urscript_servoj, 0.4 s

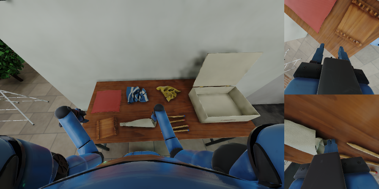R joints -11 1 91 0 -93 -26, 438 -143 14, 0 0 -100, 60 -80 0, 2. L joints 38 3 116 10 -107 -94, 417 431 167, 26 0 -97, -84 -50 -22, 49. Torso joints 756. Base. Camera 104 -2 874, 60 -3 -80, -4 -100 0
servoj([-0.1981, 0.0240, 1.5965, 0.0015, -1.6191, -0.4486]) # right
rq_move(248) # right
servoj([0.6557, 0.0595, 2.0188, 0.1670, -1.8704, -1.6403]) # left
rq_move(123) # left
set_torso([0.756])
set_base([0.000, 0.000, 0.0000])

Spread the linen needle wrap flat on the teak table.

servoj([-0.1975, 0.0214, 1.6052, 0.0003, -1.6224, -0.4489]) # right
rq_move(255) # right
servoj([0.6520, 0.0595, 2.0206, 0.1696, -1.8740, -1.6345]) # left
